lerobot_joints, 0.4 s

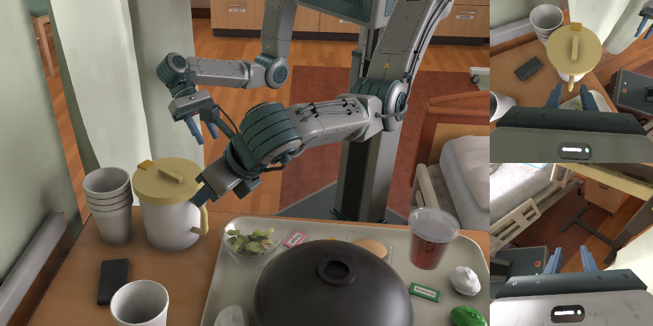R joints 11 -4 98 45 -103 104, 516 -60 825, 0 74 -68, 100 0 0, 35. L joints 55 19 52 50 -104 102, 770 325 988, 13 -60 -79, -97 -22 0, 35. Torso joints 767. Camera 1139 899 1506, -51 -65 -56, -79 62 -1
{"right_j1.pos": 10.8, "right_j2.pos": -4.0, "right_j3.pos": 98.4, "right_j4.pos": 44.9, "right_j5.pos": -103.2, "right_j6.pos": 103.9, "right_grip.pos": 32, "left_j1.pos": 55.0, "left_j2.pos": 18.8, "left_j3.pos": 52.4, "left_j4.pos": 50.2, "left_j5.pos": -104.0, "left_j6.pos": 102.4, "left_grip.pos": 32, "t1.pos": 766.9}

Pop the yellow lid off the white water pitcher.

{"right_j1.pos": 10.8, "right_j2.pos": -4.0, "right_j3.pos": 98.4, "right_j4.pos": 44.9, "right_j5.pos": -103.2, "right_j6.pos": 103.9, "right_grip.pos": 32, "left_j1.pos": 52.3, "left_j2.pos": 16.4, "left_j3.pos": 48.1, "left_j4.pos": 46.4, "left_j5.pos": -98.4, "left_j6.pos": 97.6, "left_grip.pos": 32, "t1.pos": 766.9}
